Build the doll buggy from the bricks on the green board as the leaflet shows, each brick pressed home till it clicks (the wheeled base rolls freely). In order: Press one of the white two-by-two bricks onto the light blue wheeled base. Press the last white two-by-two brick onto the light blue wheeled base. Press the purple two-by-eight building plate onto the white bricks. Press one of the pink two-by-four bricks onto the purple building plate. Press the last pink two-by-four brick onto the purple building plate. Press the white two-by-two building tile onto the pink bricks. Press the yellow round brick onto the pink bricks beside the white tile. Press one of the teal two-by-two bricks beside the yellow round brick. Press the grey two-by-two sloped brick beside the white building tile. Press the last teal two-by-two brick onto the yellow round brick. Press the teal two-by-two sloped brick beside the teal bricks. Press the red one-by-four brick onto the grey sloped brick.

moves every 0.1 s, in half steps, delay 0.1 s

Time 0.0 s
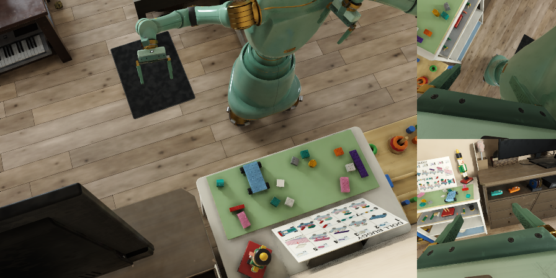C570 R443850440519535408404490476110e478865534 L616826482467591477443500582110e703801491

hold
B501498499
B502492498
B504485496
B507477493
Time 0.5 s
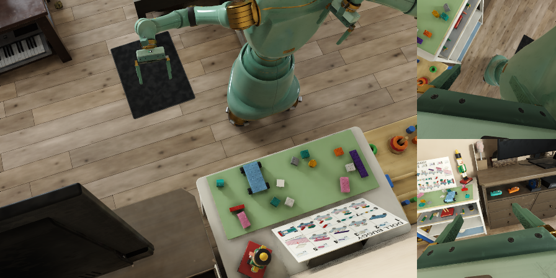C570 R441850440519535408403490476110e477865533 L615827480466591477443499582110e701801490

B509469491
R498502498 L498500498 B510463489
B512457487
B514450485
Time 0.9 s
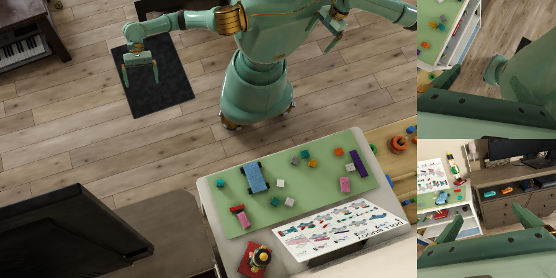C570 R425850435516535408403490479110e466865528 L600827471466591478445499584110e689801479

B515446484
B516442483
B517438482
B518436481
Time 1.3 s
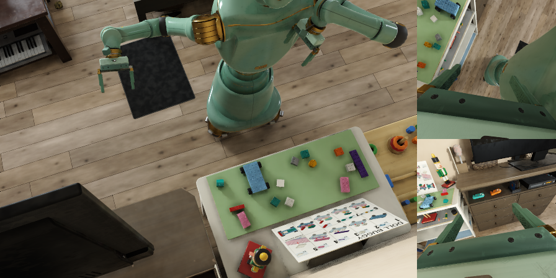C570 R400850428512535407402490484110e446865520 L576827455465591480450499586110e666801460

B518435481
B518434481
B518435481
B518437481
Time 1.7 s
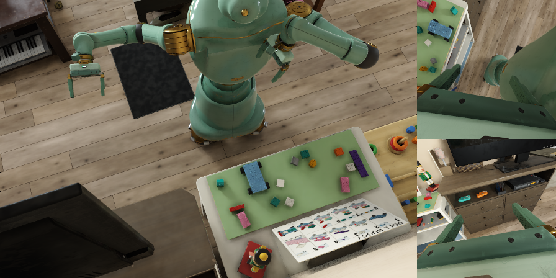C570 R369850422506535407401490490110e421865511 L547827439464591482455499589110e637801438

B517440482
B516443483
B514447485
B513453486
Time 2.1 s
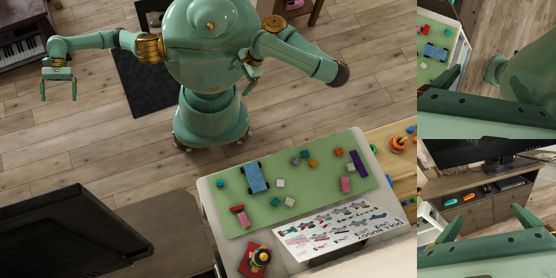C570 R341850418501535406401490495110e397865503 L519827425463592484460499591110e609801419

B512458487
B510465490
B508473492
B506479494
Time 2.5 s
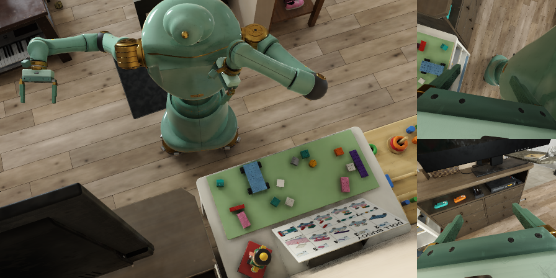C570 R322850416498535406401490498110e380865499 L501827417462592486463499593110e589801407

B504487496
hold
hold
hold
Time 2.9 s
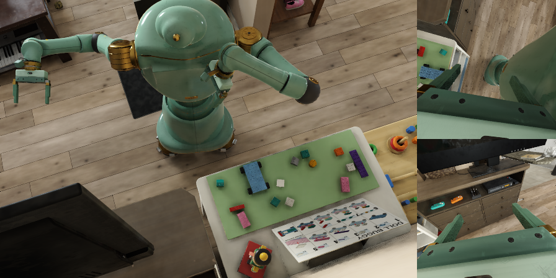C570 R317850416497535406400490499110e374865498 L496827415462592486464499593110e582801403

hold
hold
R500504500e501496506 L500504500
R502514500e502492518 L502514498e502510498
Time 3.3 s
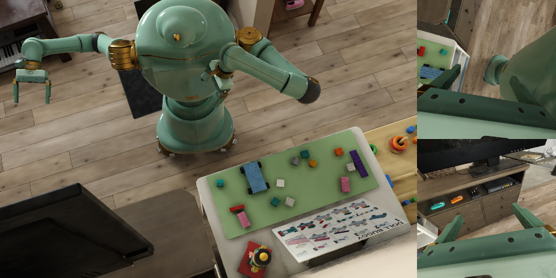C570 R317850416497535406401490499110e374865498 L496827415462591486464499593110e582801403

R500530498e504496522 L501530494502500500500e503522494
R500544498502500500500e508504517 L501550488506500499500e506542485
R502550498e510510513 L502562482508500501500e506560483
R500546500e509516509 L502558484506500501500e506562481
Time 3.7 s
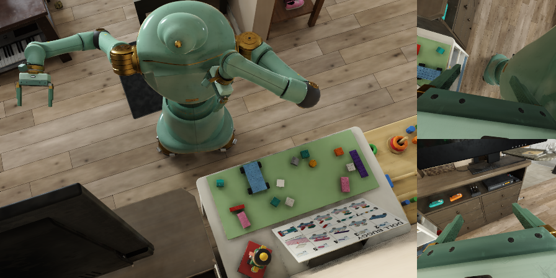C570 R318858415497536407401490499110e376865502 L496835413462592489464497593110e583806402

R500544502e508520503 L502552486506500501500e502558480
R500542502e508522501 L500552486e502558478
R500542500e508520501 L502554484506500499500e502558478
R500542500e508520499 L502552484506500499500e502558478
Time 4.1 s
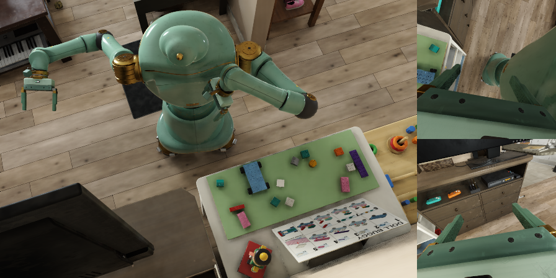C570 R318868415497536407401490499110e378869503 L497848409461592492464493593110e584820397

R500538502e508518499 L502548486506500501500e502554480
R498526504498500500500e508512499 L501534492504500502500e500544478
R498512504e506502503 L500516496
hold
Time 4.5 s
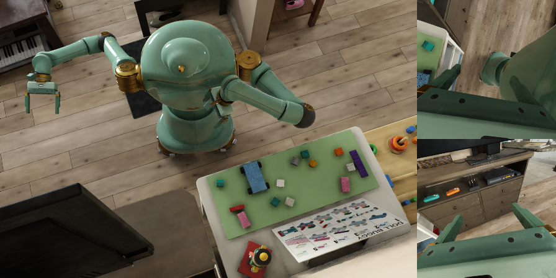C570 R317875416497536407401490499110e379872503 L497857406461592496464488592110e584831392

hold
hold
hold
L520500482500494500500
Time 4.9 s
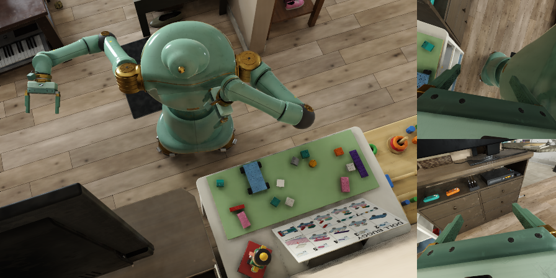C570 R317875416497535407401490499110e379872503 L497857406461592496464489593110e584832392

L540502463500488500500
L558512445498484500500
L569524432496480498500
L574530427496478498500
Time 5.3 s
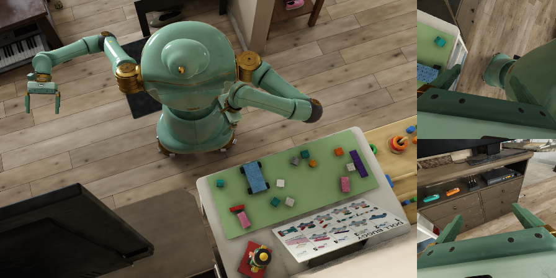C570 R317875416497535407401490499110e379872503 L506858397461592492455489589110e593835399

L574532427498478498460
L576534427498478496460
L576534427496478496460
L574532427496478498469
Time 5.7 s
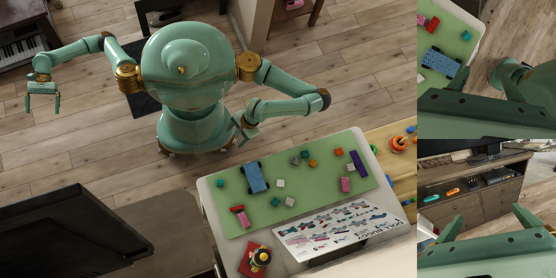C570 R317875416497535407401490499110e379872503 L523866381464592484442491581070e604841414

L574534427496478498500
L574534427496478496500
L576534427496478496500
L576534427496476496500
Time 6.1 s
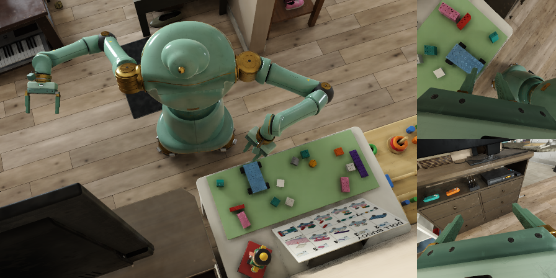C570 R317875416497535407401490499110e379872503 L539873365468592477429493570041e608844422

L574534425496476496500
L574534425496478496500
L574534427496478496500
L575534429496478496500
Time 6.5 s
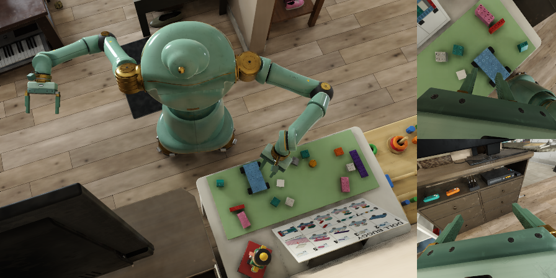C570 R317875416497536407401490499110e379872503 L555881349474592470418496558041e609847424

L574534427496478496500
L574536427498478498500
L571536430498478496500
L562536439496482496500
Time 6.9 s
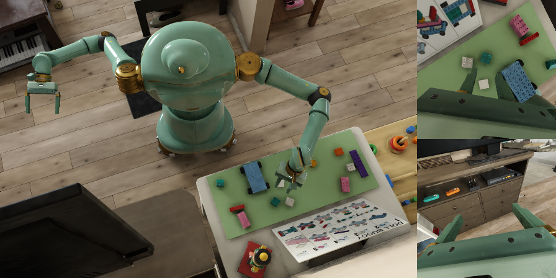C570 R317875416497536407401490499110e379872503 L572889334481592466410497544041e607850421

L551536450496484496500
L529532469
L510530485
L502518496
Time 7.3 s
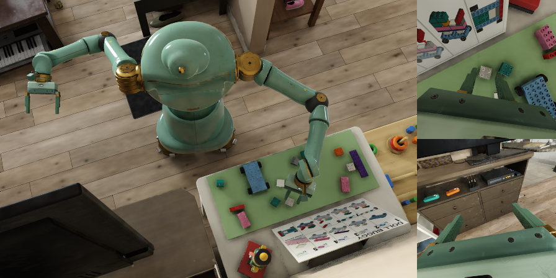C570 R317875416497536407401490499110e379872503 L581896325485592463407500536041e605853416

hold
hold
hold
hold
L498510500500502500500
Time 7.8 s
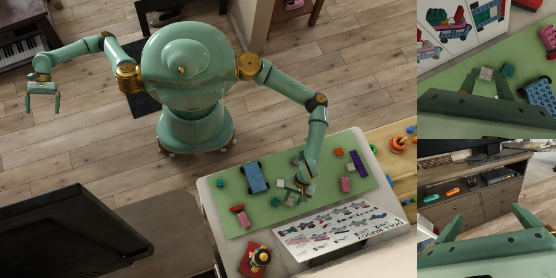C570 R317875416497536407401490499110e379872503 L581898325486592463407500536041e605854416

L496522498500506500500
L496534498500506500500
L496538500500504500500
L498530500
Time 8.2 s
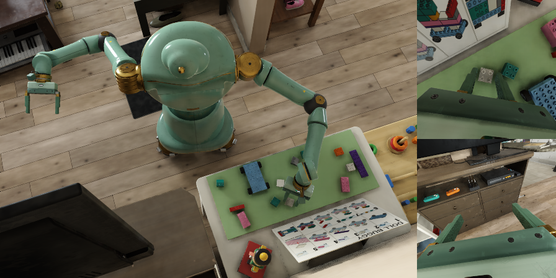C570 R317875416497536407401490499110e379872503 L580904324485592463408500539041e604855416

L500520500
L500510500
hold
hold
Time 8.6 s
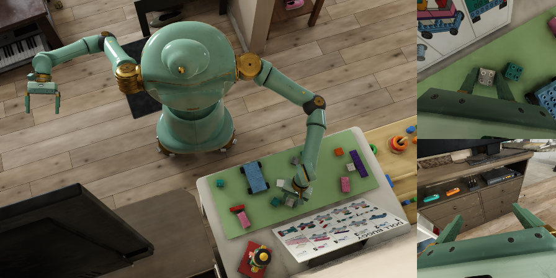C570 R317875416497536407401490499110e379872503 L580908324484592463408500539041e604858416

L500498502500502500460
hold
hold
L500500500
hold
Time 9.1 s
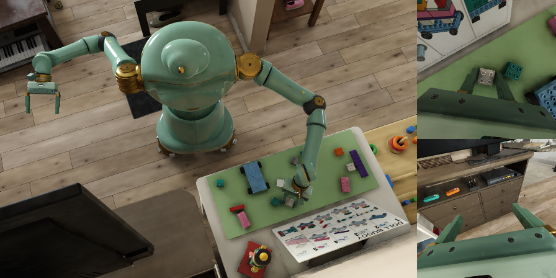C570 R317875416497536407401490499110e379872503 L580908324484592463408500540041e604857416

hold
hold
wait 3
L500472502
L496444504500496500500
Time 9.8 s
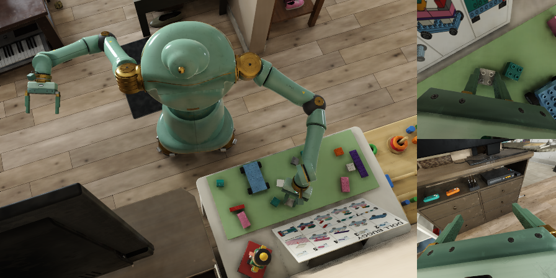C570 R317875416497536407401490499110e379872503 L580908324484592463408500540031e604858416

L478432519500488500500
L458438535500478500500
L445456548500470500500
L438474555500466500500
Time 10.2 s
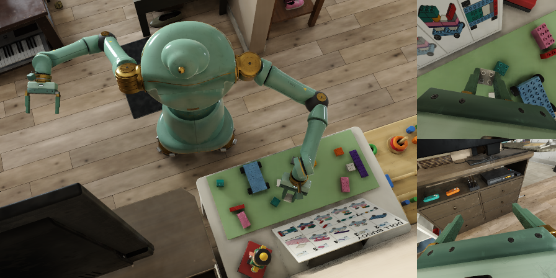C570 R317875416497536407401490499110e379872503 L576895328488592462405500531031e606853418

L436486557500466500500e505490509
L434492560500466502500e500490500
L432496560500464502500
L434498558502466500500
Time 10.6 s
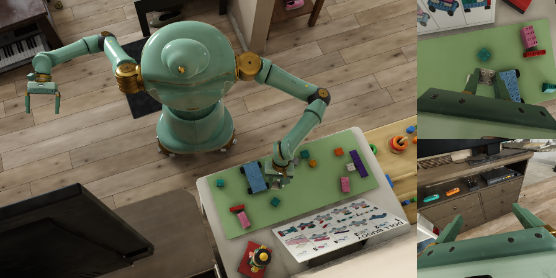C570 R317875416497536407401490499110e379872503 L562891341498591459400500506031e607851420

L434500558502466500500
L436502557502466500500
L445508550500470500500
L456518541500476500500
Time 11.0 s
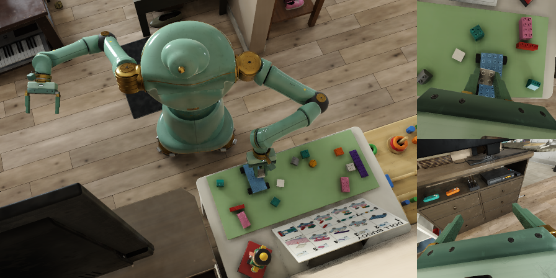C570 R317875416497536407401490499110e379872503 L548891353508591460402500480031e604851414

L474526523
L491528507e495506494
L500518502
hold
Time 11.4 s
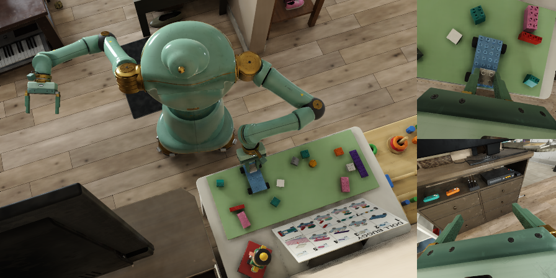C570 R317875416497536407401490499110e379872503 L542896359512591462405500470031e601852410

hold
hold
L500500500500498500500
hold
